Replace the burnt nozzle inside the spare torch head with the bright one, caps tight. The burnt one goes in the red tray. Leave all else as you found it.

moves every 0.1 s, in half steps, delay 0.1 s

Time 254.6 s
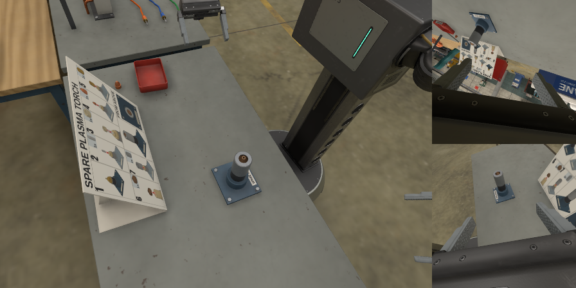C557 R504624418523552418404500473110e499620527 L609630287422559520495525403110e715579315

hold
R501508493503504500500 L489502508497502497500
R504518482504510499500 L473508521494504492500
R508534469507518499500 L452516534493506484500
R510546456513526499500 L434520547490510479500
R510548456513526499500 L432520548490510479500
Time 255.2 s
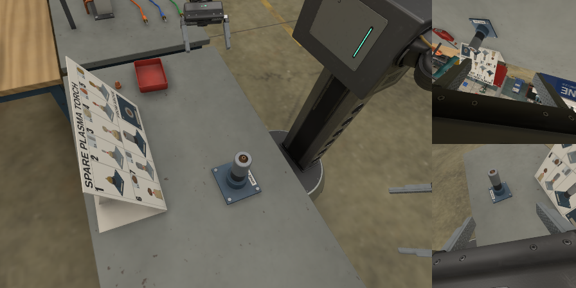C557 R505629414515555418402501482110e498621524 L601632293428566520493521403110e711579310

R510542459510524499500 L441518542490508482500
R510536467510520499500e487490462 L449514537493508484500
R510530470510518499490e486478466 L455512534494506486500e393630432
R508530472508518500500e489480463 L458512531494506486500e378620443
R507530473507518499500e490484462 L458510528493506487500e388560462
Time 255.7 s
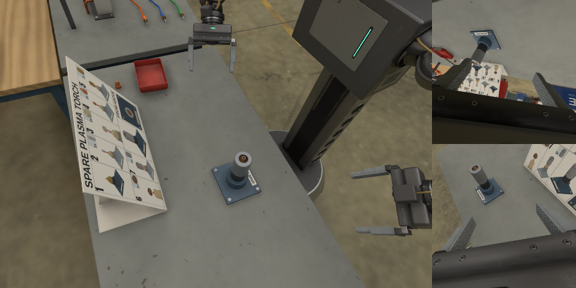C557 R508640402499564423400503505109e494620510 L585637304441579520488516402110e682606290

R507528476507516499500e490482462 L459510530492506486500e410506475
R509528477507516499489e490478456 L459508532492508486500e419474482
R511532472510518499500e489474443 L453510538492508486500e419460484
R511538466510520499500e492470432 L448514538492508483500e405454487
R511542460513524499490e492460421 L441516542492508480494e391450496
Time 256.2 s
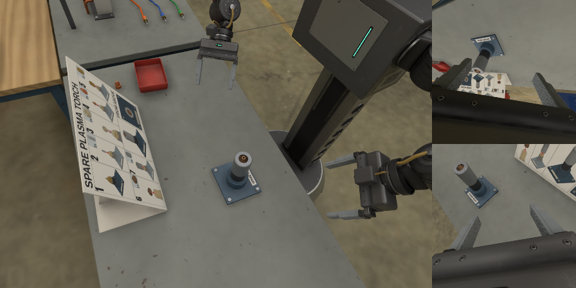C557 R510648396489569428402504520089e492616500 L574640312452586517484511402110e663603285

R513550456514528497500e497452398 L431520547489510477500e373440503
R514554452514530497490e506444381 L424520554487512476493e356436517
R516554453516530499500e516442377 L421520559486512475500e352434533
R516546459513528499489e525444384 L421520559486512475494e354426549
R511536469510522499500e525454409 L422520558487512476500e361422568
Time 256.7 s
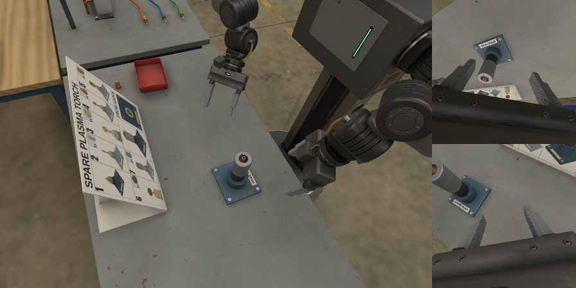C557 R515663382472578444412501547058e495600466 L552646327477597510474504403092e620583291

R507524482507514499500e520468441 L424518557487512476494e370428582
R504510493503508500500 L424516557487512476500e374432598
L431514552489510480494e391444600
L446510540490508484500e419460586
L466506525493504490500e449476562
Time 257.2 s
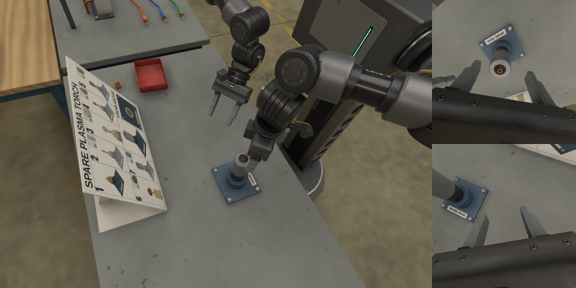C557 R515666380468580449415500553058e497596458 L533650341498600501466501406080e589567315

L487504510e477492528
L499502501e497498506
L501500499
hold
L499506501500500500496
